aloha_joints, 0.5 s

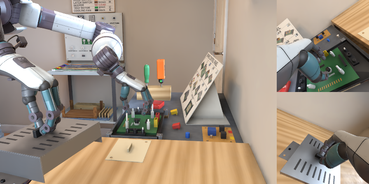R joints 78 97 -68 119 55 -52 57, 581 -578 203, 7 -1 -100, 94 -34 7, 4, tips 21 48 153, 33 72 154, 9 73 154. L joints 90 35 -93 111 29 -77 86, 690 21 45, 5 0 -100, -100 -1 -5, 44, tips 21 -26 153, 33 -90 154, 9 -90 154. Torso joints 504. Base. Camera 910 -1203 448, -16 95 -25, 99 16 -2
[1.574, 0.618, -1.631, 1.941, 0.511, -1.337, 1.500, 0.37, 0.021, -0.026, 0.153, 0.033, -0.090, 0.154, 0.009, -0.090, 0.154, 1.362, 1.694, -1.192, 2.073, 0.962, -0.906, 1.001, 0.03, 0.021, 0.048, 0.153, 0.033, 0.072, 0.154, 0.009, 0.073, 0.154, 0.504, 0.000, 0.000, 0.000]

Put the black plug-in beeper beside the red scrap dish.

[1.540, 0.612, -1.657, 1.910, 0.461, -1.295, 1.514, 0.26, 0.021, -0.031, 0.153, 0.033, -0.084, 0.154, 0.009, -0.084, 0.154, 1.365, 1.697, -1.189, 2.076, 0.965, -0.908, 1.000, 0.00, 0.025, 0.077, 0.141, 0.031, 0.056, 0.147, 0.008, 0.061, 0.149, 0.503, 0.000, 0.000, 0.000]
